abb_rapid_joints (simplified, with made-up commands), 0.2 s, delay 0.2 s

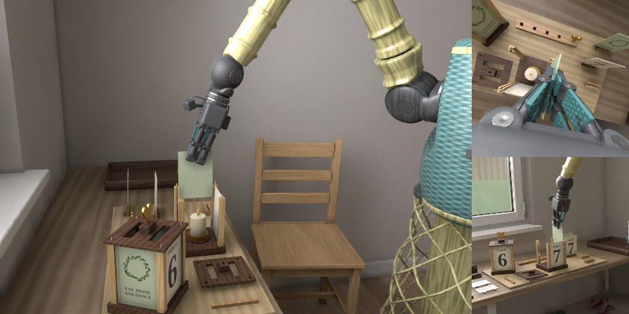R joints 157 18 -27 118 -21 -15 22, 626 -572 995, 28 -19 -94, -57 -82 0, 1. Torso joints 602. Base. Camera 1324 176 1275, -73 -63 -26, -66 75 3
MoveAbsJ [157.3,18.1,-26.6,117.6,-20.9,-15.0,21.5], v10, fine, tool0;
g_MoveTo 1.2;
Set_torso [602.0];
Set_base [0.0,0.0,0.0];

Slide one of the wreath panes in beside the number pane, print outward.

MoveAbsJ [151.4,19.1,-26.4,118.1,-20.6,-8.6,21.9], v200, fine, tool0;
g_MoveTo 0.0;
